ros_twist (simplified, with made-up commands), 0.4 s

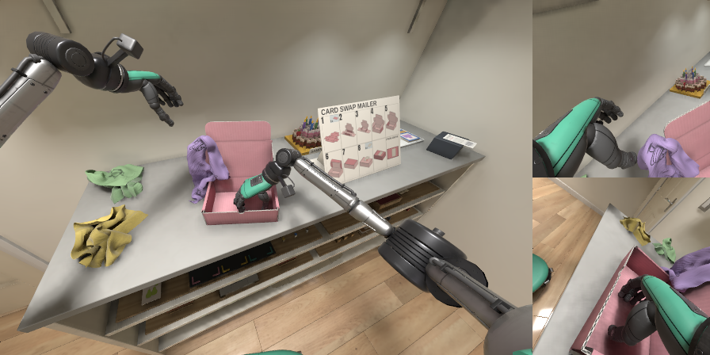R 530 -10 17, 2 0 -100, 0 100 0, 52, tips 14 13 124, 21 81 125, 4 80 125, -13 81 122, -28 83 109. L 665 196 300, 23 -32 -92, -96 8 -26, 70, tips 15 -6 125, 21 -90 126, 4 -91 125, -12 -92 122, -27 -89 109. Base. Head -6 33. Camera 146 -9 491, 75 -9 -66, -10 -99 1

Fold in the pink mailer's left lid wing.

right_twist: {linear: {x: 0.000, y: 0.000, z: 0.000}, angular: {x: 0.00, y: 0.00, z: 0.00}}
right_gripper: {position: 0.049}
right_thumb: {thumb_x: 0.000, thumb_y: 0.000, thumb_z: 0.000}
right_index: {index_x: -0.001, index_y: -0.003, index_z: -0.001}
right_middle: {middle_x: 0.000, middle_y: 0.000, middle_z: 0.000}
right_ring: {ring_x: 0.000, ring_y: 0.000, ring_z: 0.000}
right_little: {little_x: 0.000, little_y: 0.000, little_z: 0.000}
left_twist: {linear: {x: -0.002, y: -0.029, z: -0.048}, angular: {x: 0.23, y: 0.63, z: 0.06}}
left_gripper: {position: 0.073}
left_thumb: {thumb_x: -0.003, thumb_y: 0.036, thumb_z: -0.003}
left_index: {index_x: 0.000, index_y: -0.014, index_z: -0.004}
left_middle: {middle_x: 0.000, middle_y: -0.007, middle_z: 0.000}
left_ring: {ring_x: 0.000, ring_y: 0.000, ring_z: 0.000}
left_little: {little_x: 0.000, little_y: 0.000, little_z: 0.000}
cmd_vel: {linear: {x: 0.000, y: 0.000}, angular: {z: 0.000}}
head: {pan: 0.00, tilt: 0.00}
